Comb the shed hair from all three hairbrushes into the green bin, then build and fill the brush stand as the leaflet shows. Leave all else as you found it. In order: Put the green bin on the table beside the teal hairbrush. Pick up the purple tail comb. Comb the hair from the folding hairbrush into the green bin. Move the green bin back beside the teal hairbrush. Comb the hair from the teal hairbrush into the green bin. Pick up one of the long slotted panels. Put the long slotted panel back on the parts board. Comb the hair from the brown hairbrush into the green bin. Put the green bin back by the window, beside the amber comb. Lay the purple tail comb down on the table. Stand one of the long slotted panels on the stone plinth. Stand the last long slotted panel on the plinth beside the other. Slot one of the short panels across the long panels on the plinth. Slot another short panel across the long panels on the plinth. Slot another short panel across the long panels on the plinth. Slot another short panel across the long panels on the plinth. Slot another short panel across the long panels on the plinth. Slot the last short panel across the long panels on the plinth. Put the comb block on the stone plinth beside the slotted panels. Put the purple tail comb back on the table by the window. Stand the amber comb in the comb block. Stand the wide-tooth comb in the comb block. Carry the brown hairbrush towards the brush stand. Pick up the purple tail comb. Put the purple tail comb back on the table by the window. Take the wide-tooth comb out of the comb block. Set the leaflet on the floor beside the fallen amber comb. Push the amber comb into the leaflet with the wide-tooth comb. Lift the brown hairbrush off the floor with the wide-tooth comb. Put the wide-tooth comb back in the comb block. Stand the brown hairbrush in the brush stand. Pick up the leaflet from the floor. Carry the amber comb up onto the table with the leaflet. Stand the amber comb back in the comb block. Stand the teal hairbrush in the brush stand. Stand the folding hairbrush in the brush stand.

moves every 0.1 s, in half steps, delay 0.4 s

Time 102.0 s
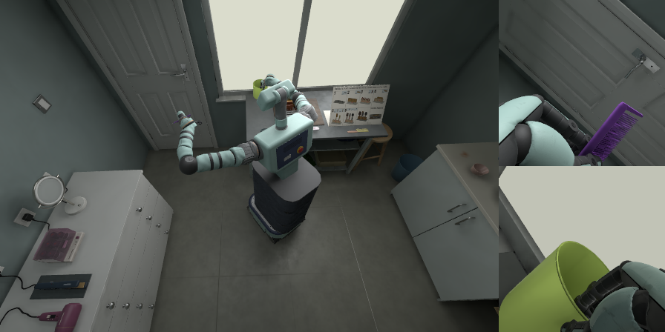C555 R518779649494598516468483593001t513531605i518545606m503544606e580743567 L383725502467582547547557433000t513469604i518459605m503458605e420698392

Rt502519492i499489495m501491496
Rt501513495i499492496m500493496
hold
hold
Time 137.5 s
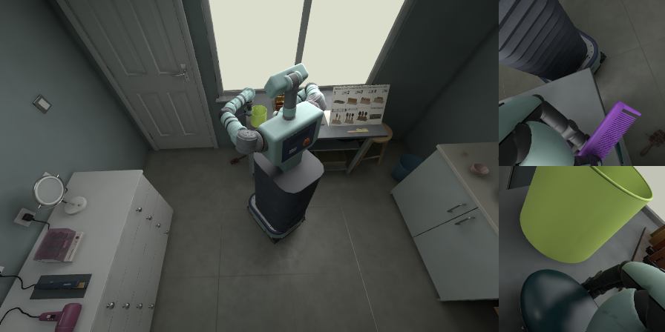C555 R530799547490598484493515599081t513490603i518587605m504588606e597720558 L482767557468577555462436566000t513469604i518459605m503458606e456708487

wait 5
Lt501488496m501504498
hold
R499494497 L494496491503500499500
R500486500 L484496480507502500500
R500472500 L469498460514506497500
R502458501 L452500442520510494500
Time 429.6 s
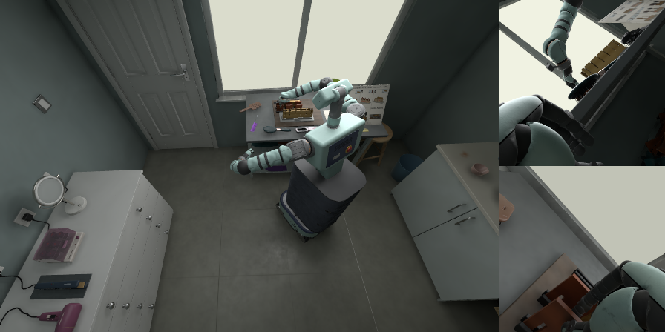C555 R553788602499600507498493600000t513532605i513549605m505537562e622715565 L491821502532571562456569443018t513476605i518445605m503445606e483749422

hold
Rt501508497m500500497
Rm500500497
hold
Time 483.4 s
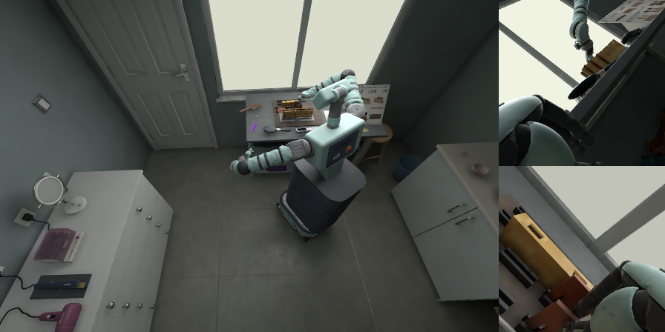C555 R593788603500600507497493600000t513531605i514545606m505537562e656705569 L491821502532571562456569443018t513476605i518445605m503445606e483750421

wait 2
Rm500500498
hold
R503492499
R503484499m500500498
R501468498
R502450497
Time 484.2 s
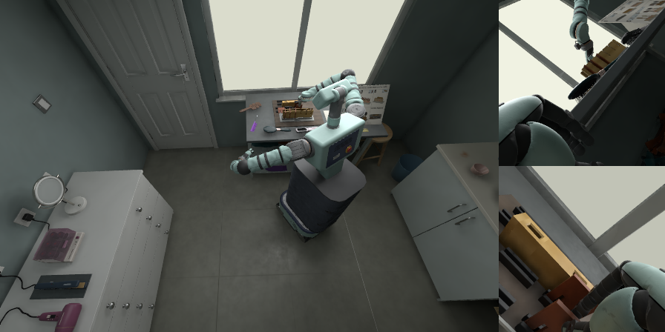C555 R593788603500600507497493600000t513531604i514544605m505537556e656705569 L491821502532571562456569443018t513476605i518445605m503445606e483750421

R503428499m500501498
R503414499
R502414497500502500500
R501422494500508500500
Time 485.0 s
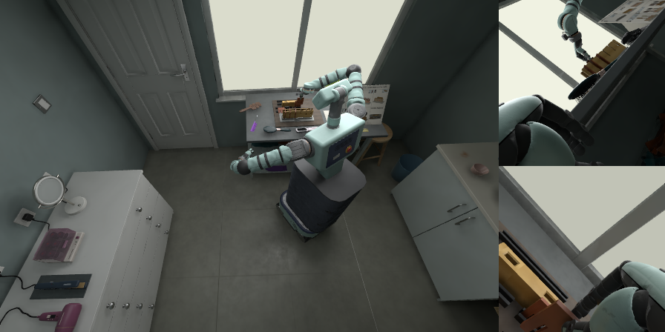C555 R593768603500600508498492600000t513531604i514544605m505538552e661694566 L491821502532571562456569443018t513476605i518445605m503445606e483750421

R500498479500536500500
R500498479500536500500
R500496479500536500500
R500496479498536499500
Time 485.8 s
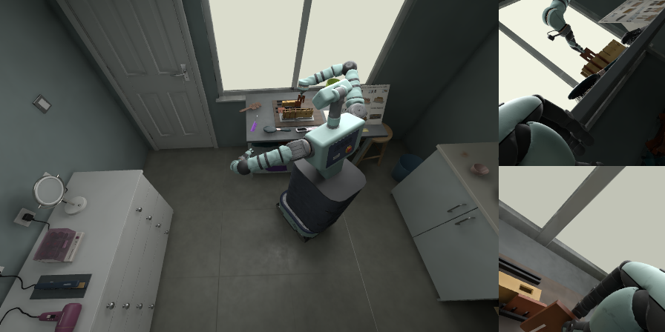C555 R592760596503600507542492591000t513531604i514544605m505538552e650687564 L491821502532571562456569443018t513476605i518445605m503445606e483749421

R500498479500536500500
R501498482500536500500
R501498482500536500500
R502498480498536499500
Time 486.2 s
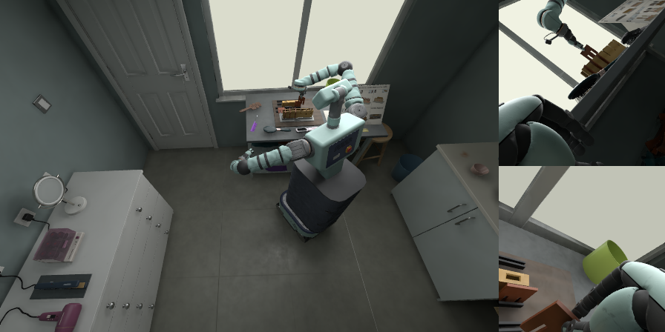C555 R592760592505600505565493576000t513531604i514544605m505538552e643687563 L491821502532571562456569443018t513476605i518445605m503445606e483749421

R502496480498536499500
R502496480500536500500
R502498480500536500500
R504498481500536500500
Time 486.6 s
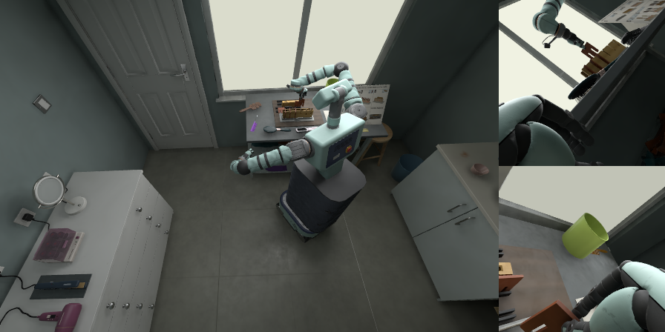C555 R592760588506600504583492555000t513531604i514544605m505538552e637688562 L491821502532571562456569443018t513476605i518445605m503445606e483749421

R503500483500534500500
R503502483500532500500
R503504488500524500500
R502506492500516500500
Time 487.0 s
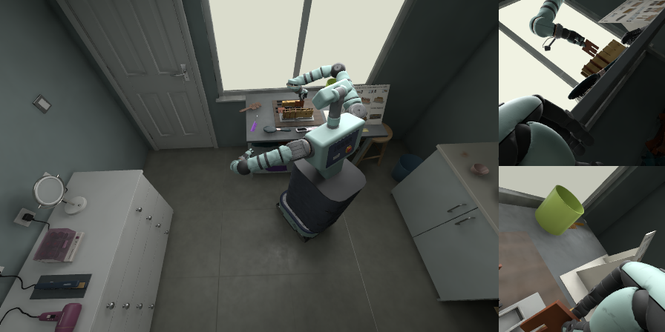C555 R592760583508600502595492529000t513531604i514544605m505538552e633689562 L491821502532571562456569443018t513476605i518445605m503445606e483749421

R503504495500508500500
R502502497
hold
hold
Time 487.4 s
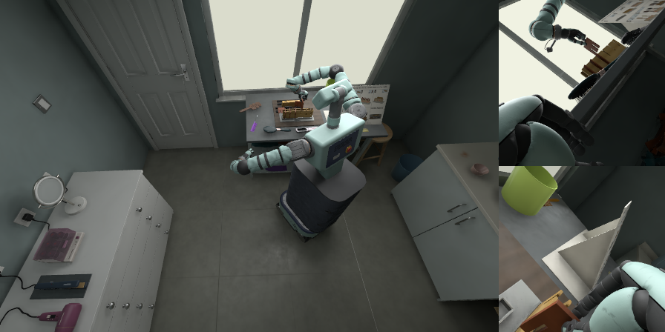C555 R592760580508600500599492507000t513531604i514544605m505538552e631691562 L491821502532571562456569443018t513476605i518445605m503445606e483749421

hold
R505500499499502502500
R505500499499504502500
R504502500499506502500
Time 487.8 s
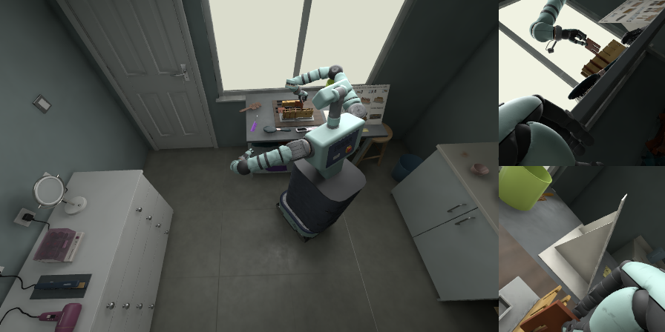C555 R592761580508600500600492503000t513531604i514544605m505538552e630692562 L491821502532571562456569443018t513476605i518445605m503445606e483749421

R506504501499506502500
R507506500499506502500e503516506
R505506499e500518507
R504510500500504500500
R503514499500502500500
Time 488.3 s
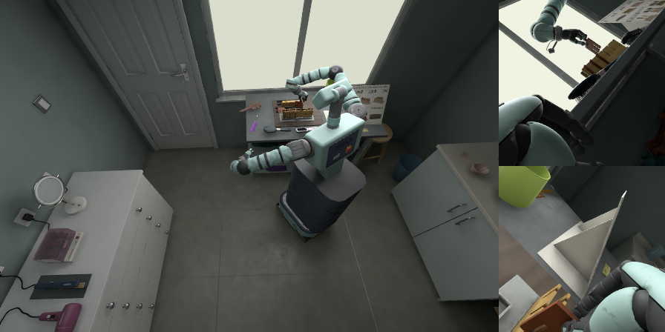C555 R592762580507600499600493500000t513531604i514544605m505538552e631693563 L491821502532571562456569443018t513476605i518445605m503445606e483749421

R503520499
R503524499
R503520499
R503514499
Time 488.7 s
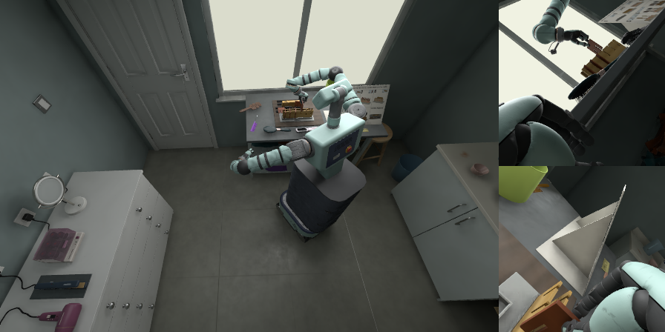C555 R592764580507600498600493497000t513531604i514544605m505538552e632696564 L491821502532571562456569443018t513476605i518445605m503445606e483749421

R504506498
Rt502509497i501493498
hold
hold
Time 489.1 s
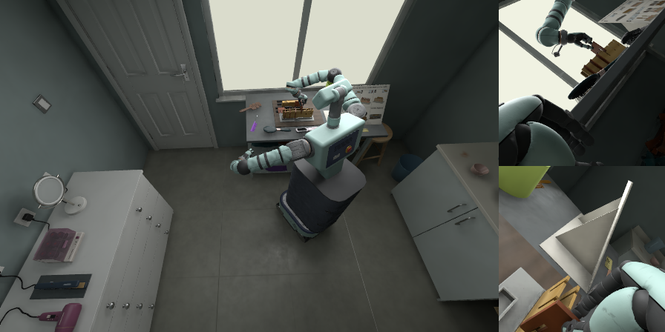C555 R592770580507600498600493497000t513531604i514544605m505538552e631699565 L491821502532571562456569443018t513476605i518445605m503445606e483749421

R503498499
R502500501
R503504499498498499500
R501506498498496499500
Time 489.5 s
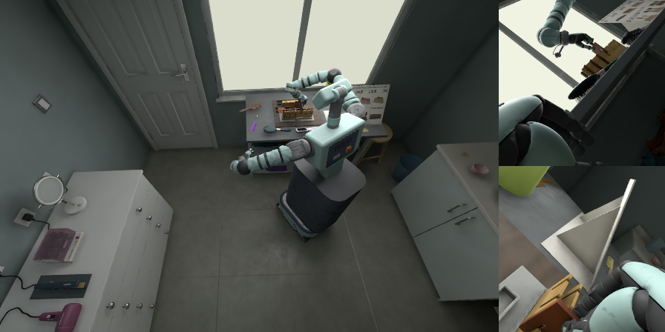C555 R592771580507600498600493497000t513532604i514545606m505538552e631700565 L491821502532571562456569443018t513476605i518445605m503445606e483749421

R501508498
R503512499
R503518499
R503522499
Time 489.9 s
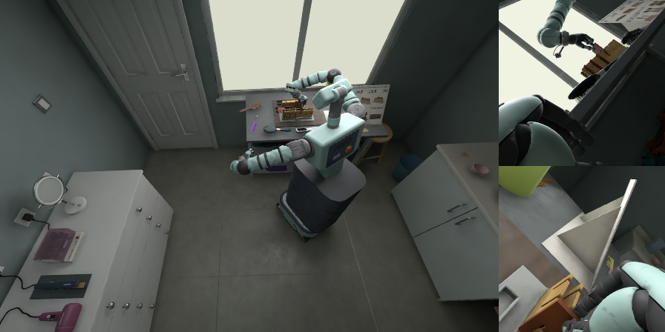C555 R592771580507600498600493497000t513532604i514545606m505538552e631701565 L491821502532571562456569443018t513476605i518445605m503445606e483749421

R503526499
R503528499
R503522499
R504514498
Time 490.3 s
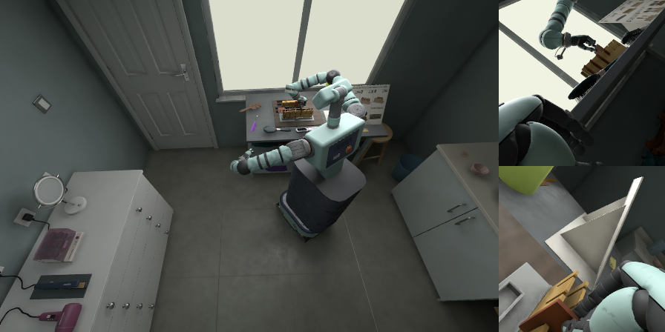C555 R592775580507600497600492499000t513532604i514545606m505538552e630703566 L491821502532571562456569443018t513476605i518445605m503445606e483749421

hold
hold
hold
hold
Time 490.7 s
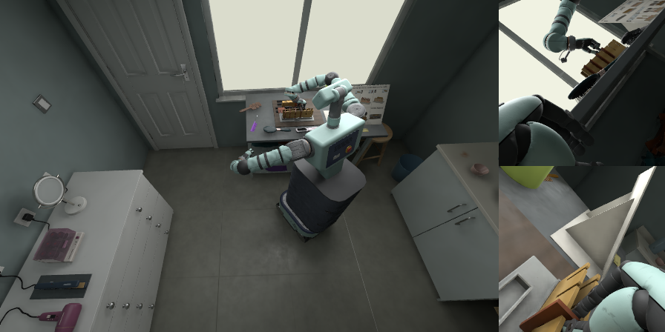C555 R592781580508600497600492499000t513532604i514545606m505538552e629707566 L491821502532571562456569443018t513476605i518445605m503445606e483749421

hold
Rt501504499i501496499
Rt501500500i500499500
Rt500499500i500501500
Rt500498500i500502500
Rt500498500i500503500
Rt500498500i499504500
Rt500492500i498516500m500499504
R503498499t500491500i498520499m500499505
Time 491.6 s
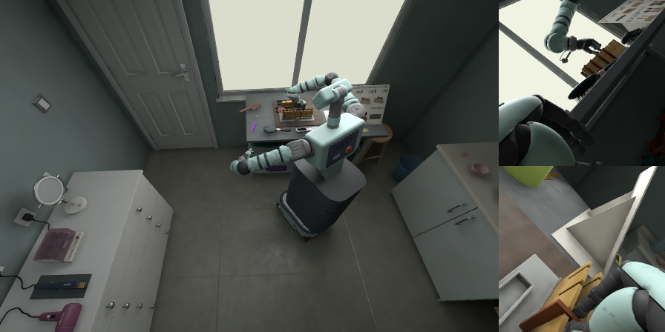C555 R592781580507600497600493499000t514530605i514545606m505538552e630708567 L491821502532571562456569443018t513476605i518445605m503445606e483749421

Rt500494500i499513499
R503498499t499499500i500502499m500498504
Ri500496500m500499504
Rm500499503
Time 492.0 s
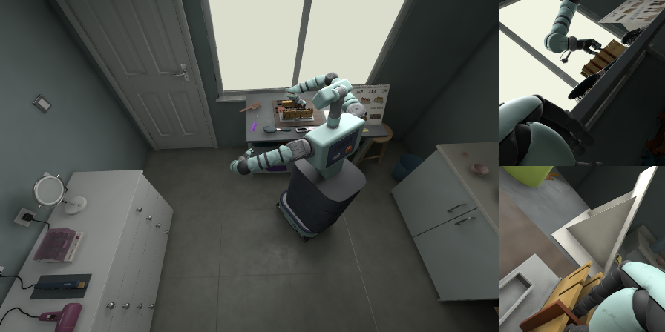C555 R592782580507600497600493499007t513525605i513552607m505537554e630708567 L491821502532571562456569443018t513476605i518445605m503445606e483749422

R503494499i500498500m500500502
R503486499m500500502
R502474501500498500500
R502462504500494500500m500501501
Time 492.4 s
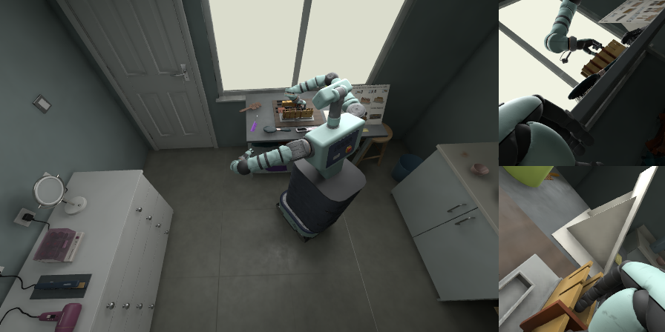C555 R592782580507600497600493499013t513522605i512558606m505536559e630708567 L491821502532571562456569443018t513476605i518445605m503445606e483749421

R504460509500484500500m500501501
R503464518500472500500
R503476527502462501500
R503490534502454501500
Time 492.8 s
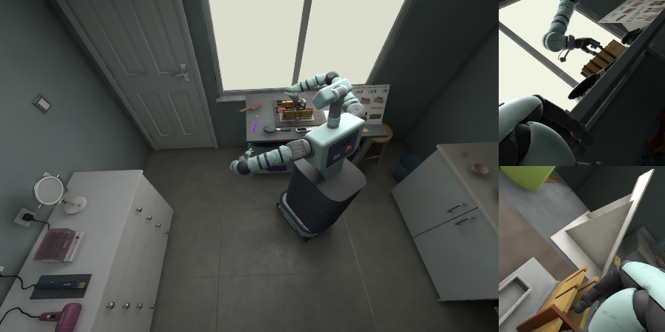C555 R592778580507600497600493500012t512522605i512557606m505535561e630706566 L491821502532571562456569443018t513476605i518445605m503445606e483749421

R504498537500448500500
R504500540502446501500
R504500540502446501500
R503500539502446501500
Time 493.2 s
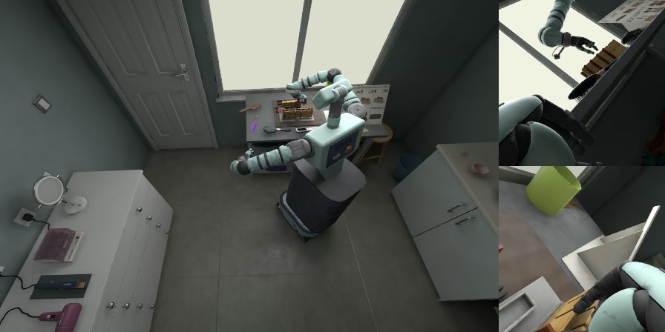C555 R592772585507600500597493523012t512522605i512557606m505536562e631699565 L491821502532571562456569443018t513476605i518445605m503445606e483749421

R503500539502446501500e533502508
R504500540502446501500e541508510
R504502540502446501500
R503500539501446503500
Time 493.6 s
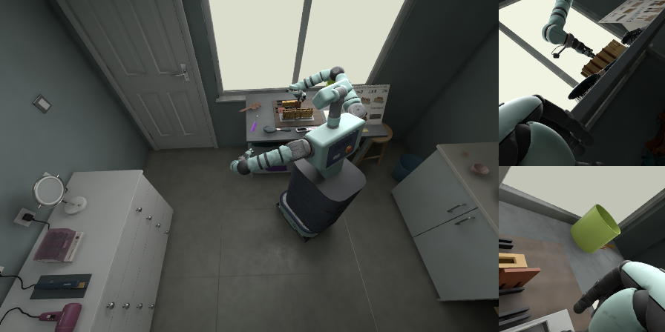C555 R592773594507600503580493560012t512522605i512557606m505536562e635696565 L491821502532571562456569443018t513476605i518445605m503445606e483749422

R503500539501446503500
R505500538501446503500
R507504536501450503500
R504512533501456503500
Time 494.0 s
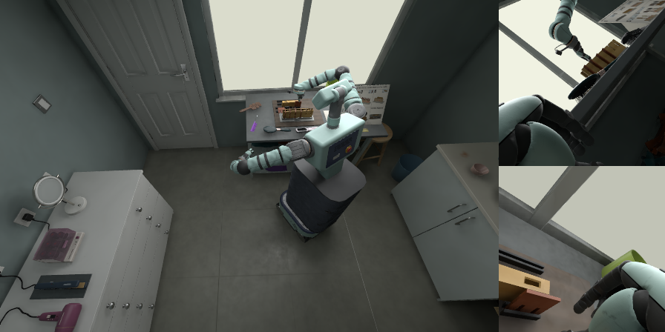C555 R592774603505600506548493587012t512522605i512557606m505536562e643697567 L491821502532571562456569443018t513476605i518445605m503445606e483750421

R504522525502468501500
R503532515502480501500
R503532506501490503500
R502526501501496503500
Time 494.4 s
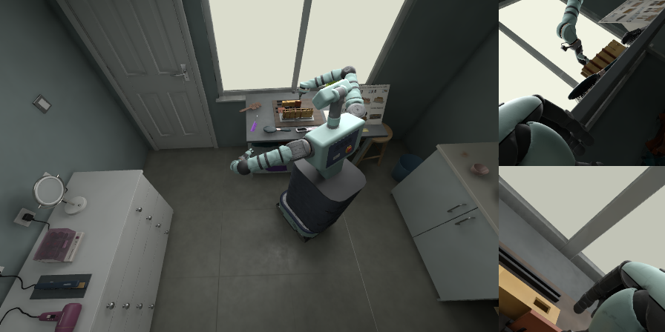C555 R593775611502600507511493599012t512522605i512557606m505536562e654698568 L491821502532571562456569443018t513476605i518445605m503445606e483750421

R503514499
hold
R501498498
R501498498
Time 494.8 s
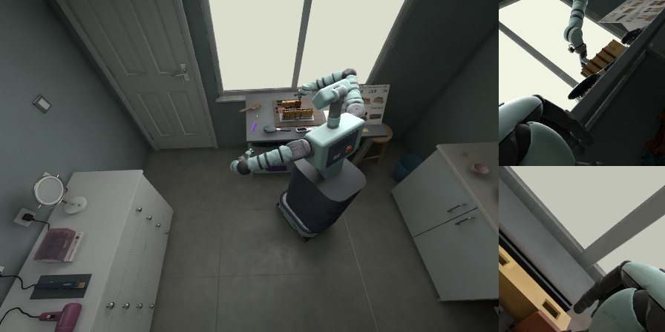C555 R593782615500600508498492600012t512522605i512557606m505536562e657703569 L491821502532571562456569443018t513476605i518445605m503445606e483750421

hold
R503498499
R503502499
R503506499
R501510498
R501512498
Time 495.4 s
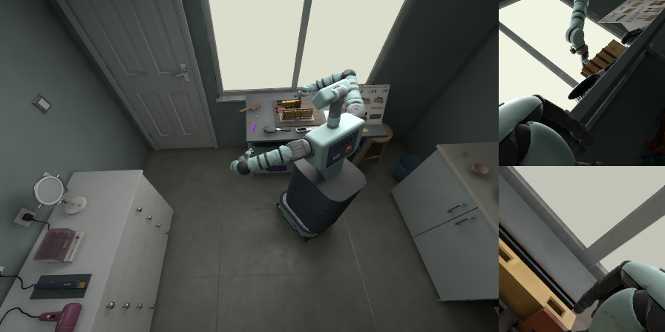C555 R593783615500600508497492600012t512522605i512557606m505536562e657704569 L491821502532571562456569443018t513476605i518445605m503445606e483750421

R501514498
R501512498
R501508498
hold
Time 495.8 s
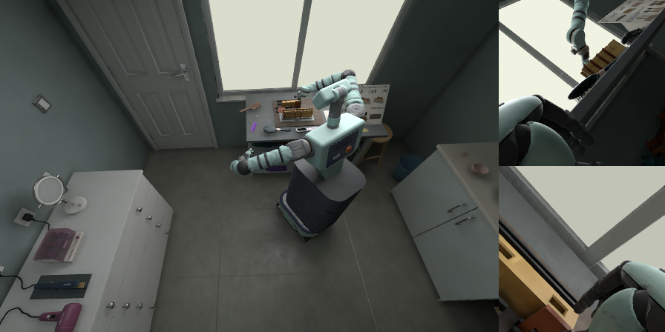C555 R593785615500600508497492600012t512522605i512557606m505536562e657706570 L491821502532571562456569443018t513476605i518445605m503445606e483750421

hold
R503498499
hold
hold
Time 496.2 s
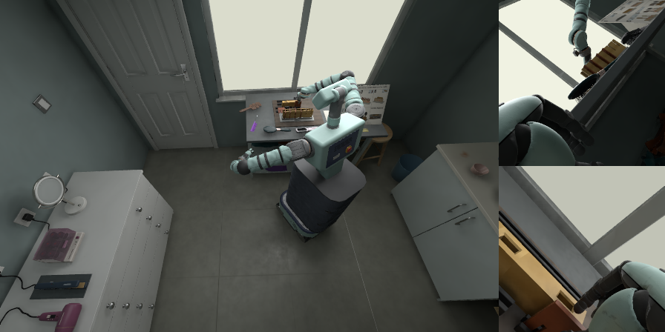C555 R592788615500600508498492600012t512522605i512557606m505536562e656707570 L491821502532571562456569443018t513476605i518445605m503445606e483750421

Rt500505500i500494500
hold
Rt500505500i501493500
Rt500505500i501493500
Rt500505500i501493500
Rt500505500i501493500
Rt500505500i501494499
